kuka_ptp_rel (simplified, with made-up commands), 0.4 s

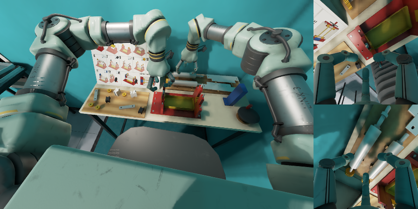R joints 100 5 -112 49 -100 89 11, 670 -64 91, 13 1 -99, -99 -7 -13, 65, tips 0 -41 147, 35 21 147, -35 21 147. L joints 98 26 -89 108 -116 107 -42, 456 64 140, 2 -7 -100, 0 -100 7, 40, tips 0 28 133, 24 -14 133, -24 -14 133. Torso joints 306. Base. Camera 98 13 509, 56 10 -83, 18 -98 0

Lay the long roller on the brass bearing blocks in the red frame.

R: PTP_REL {A1 -0.27, A2 -0.03, A3 0.01, A4 0.20, A5 -0.21, A6 -0.54, A7 0.59}
R: GRIP(65.4)
L: PTP_REL {A1 3.69, A2 9.90, A3 -8.01, A4 0.00, A5 2.95, A6 -3.39, A7 -42.45}
L: GRIP(39.4)
